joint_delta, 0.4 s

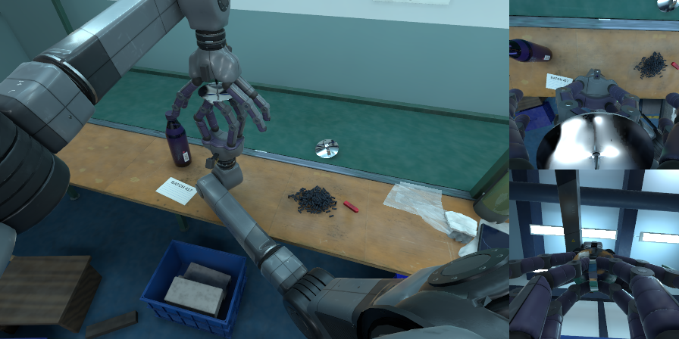R joints 20 0 -11 73 3 88 29, 645 -216 350, -1 2 100, -77 -64 0, 4, tips 22 -13 175, 22 10 174, -22 11 173, -22 -10 173. L joints 97 -15 -76 33 -97 102 -87, 649 -219 291, 0 -1 -100, -71 -71 1, 151, tips 22 115 156, 22 -116 159, -22 -114 159, -22 116 159. Torso joints 567. Camera 123 -39 640, 64 -34 -69, -47 -88 0

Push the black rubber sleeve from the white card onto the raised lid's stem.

R500500501511498489501496t500506498i500492498m500493498r500507498 L492500494508496495506500t500500500i500500500m500499499r500500500
